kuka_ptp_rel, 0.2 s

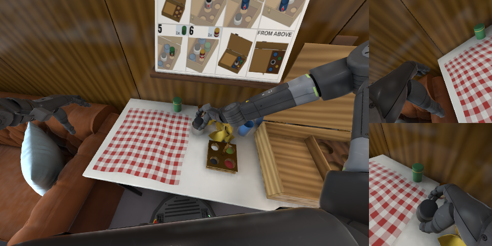R joints -66 143 35 117 16 -31 143, 467 -120 85, 2 43 -90, 100 -5 0, 65, tips 15 6 125, 24 86 126, 6 86 125, -10 40 66, -21 39 59. L joints 90 92 -85 126 69 -51 33, 422 358 224, 17 -3 -99, -97 17 -17, 96, tips 15 12 123, 21 -106 124, 4 -106 125, -13 -107 122, -28 -104 102. Torso joints 304. Base. Camera 83 -6 587, 61 -6 -79, -9 -100 0

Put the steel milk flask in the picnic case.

R: GRIP(46.0)
R: SET_thumb({thumb_x 0.0, thumb_y 5.2, thumb_z 0.0})
R: SET_index({index_x 0.0, index_y -6.0, index_z 0.0})
R: SET_middle({middle_x 0.0, middle_y -6.7, middle_z 0.0})
